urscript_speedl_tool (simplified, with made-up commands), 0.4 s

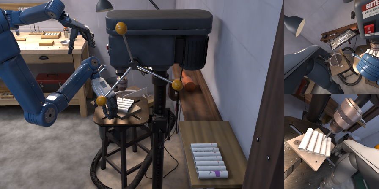R -221 902 1460, -14 99 -2, 77 10 -63, 129, tips 21 -9 176, 31 141 179, 6 141 178, -18 142 173, -38 137 151. L -362 593 1658, 0 100 0, -70 0 -71, 136, tips 21 16 175, 30 -149 177, 6 -149 178, -18 -150 173, -40 -147 146. Camera 934, 0 48 88, 100 1 0

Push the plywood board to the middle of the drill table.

right: speedl(in_tool([-0.095, -0.025, -0.031, -0.12, 0.04, -0.48]), a=5)
right: rq_move(0)
right: set_thumb([0.000, -0.018, -0.003])
right: set_index([-0.002, 0.017, -0.005])
right: set_middle([0.000, 0.018, 0.000])
right: set_ring([0.000, 0.018, 0.000])
right: set_little([-0.001, 0.010, -0.005])
left: speedl(in_tool([0.000, 0.000, 0.000, 0.00, 0.00, 0.00]), a=5)
left: rq_move(0)
left: set_thumb([0.000, 0.000, 0.000])
left: set_index([0.000, 0.000, 0.000])
left: set_middle([0.000, 0.000, 0.000])
left: set_ring([0.000, 0.000, 0.000])
left: set_little([0.000, 0.000, 0.000])
